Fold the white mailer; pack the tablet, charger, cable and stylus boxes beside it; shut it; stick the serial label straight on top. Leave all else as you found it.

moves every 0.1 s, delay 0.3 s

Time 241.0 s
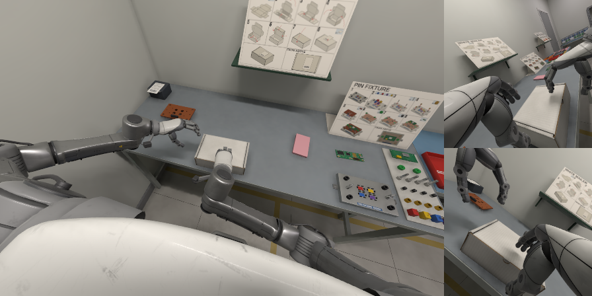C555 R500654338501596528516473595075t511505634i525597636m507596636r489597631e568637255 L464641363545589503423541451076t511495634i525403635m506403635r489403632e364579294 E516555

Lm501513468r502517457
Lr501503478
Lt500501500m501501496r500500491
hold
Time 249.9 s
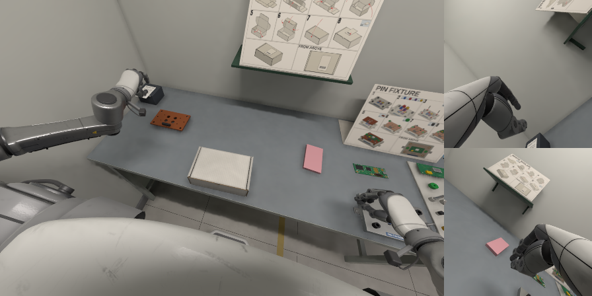C555 R616629288505591542510458590000t518545634i526555635m507554635r489556632e646549179 L420597401496570572480570431013t515470634i516429636m507453580r489456571e355562287 E516555

hold
L500499499
hold
hold
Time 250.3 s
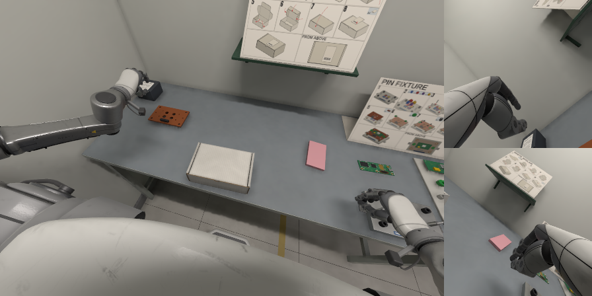C555 R616627288505591542510458590000t518545634i525556635m507554635r489556632e646547179 L420595401496570571480570431013t515470634i516429636m507453580r489456571e355561287 E516555

hold
L481511512
L463522525
L456526530e505529496
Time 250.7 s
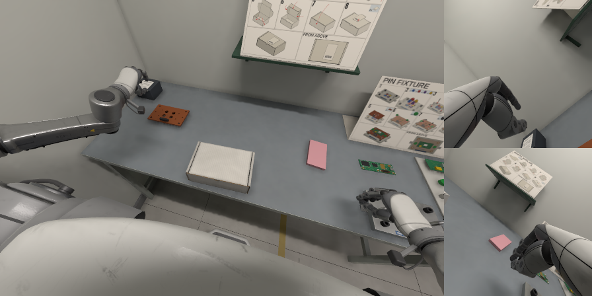C555 R616626288505591542510458590000t518545634i525556635m507554635r489556632e646546179 L420594401496570572480570431013t515470634i516429636m507453580r489456571e355560287 E516555

L456526530e509534499
L457526529e514544500
L457526529e521555502
L456525529
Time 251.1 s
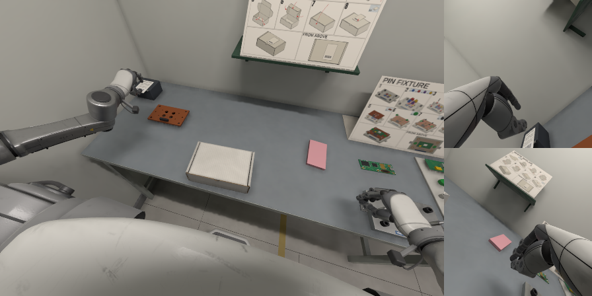C555 R616627288505591542510458590000t518545634i525556635m507554635r489556632e646546179 L408602410496570571480570431013t515470634i516429636m507453580r489456571e356568286 E516555

L455526529500499501500
L455528529
L461527526
L478518515
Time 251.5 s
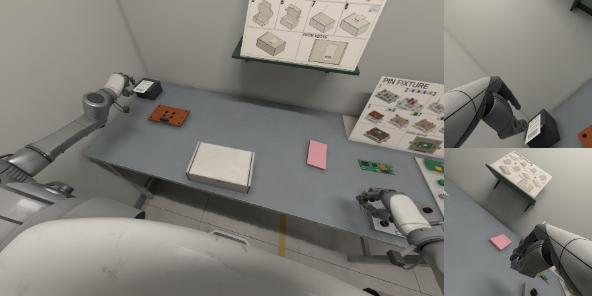C555 R616627288505591542510458590000t518545634i525556635m507554635r489556632e646546179 L389613424497570572480570431013t515470634i516429636m507453580r489456571e365591287 E516555

hold
hold
hold
L499499499500500500500
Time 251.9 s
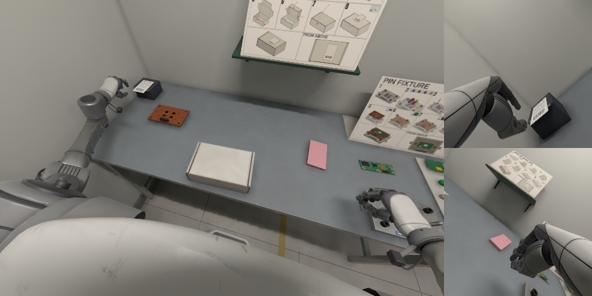C555 R616627288505591542510458590000t518545634i525556635m507554635r489556632e646546179 L374624434496570571479569431013t515470634i516429636m507453580r489456571e383608297 E516555

hold
hold
hold
hold
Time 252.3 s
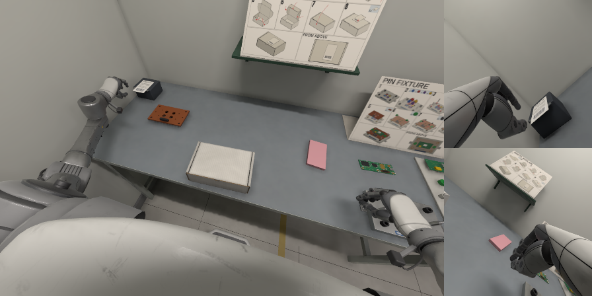C555 R616627288505591542510458590000t518545634i525556635m507554635r489556632e646546179 L373624434496570571479569431013t515470634i516429636m507453580r489456571e383608298 E516555

hold
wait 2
L501508505
L502517510
L504522512500501500500
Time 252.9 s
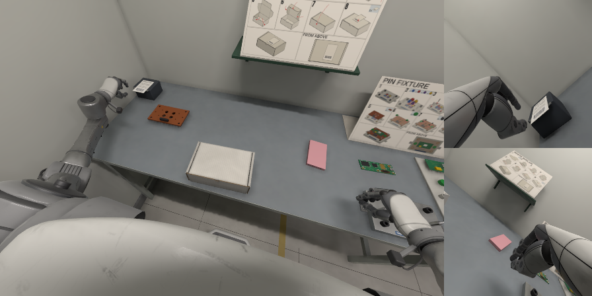C555 R616627288505591542510458590000t518545634i525556635m507554635r489556632e646546179 L373624434496570571479569431013t515470634i516429636m507453580r489456571e383608298 E516555

L503521512
L504518514
L505514516500500500500
L506508519
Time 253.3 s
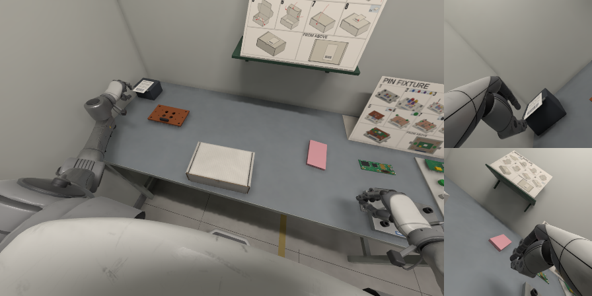C555 R616627288505591542510458590000t518545634i525556635m507554635r489556632e646546179 L374631439497570572479569431013t515470634i516429636m507453580r489456571e391610304 E516555

L507502521
L507499519
L505499513
L502498506
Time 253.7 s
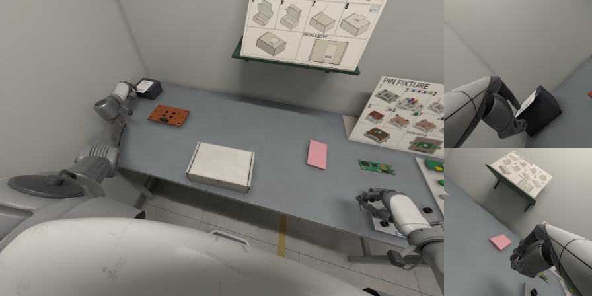C555 R616627288505591542510458590000t518545634i525556635m507554635r489556632e646546179 L376637447497570572479570432013t515470634i516429636m507453580r489456571e400609315 E516555

hold
hold
hold
Lt500499500i500502500
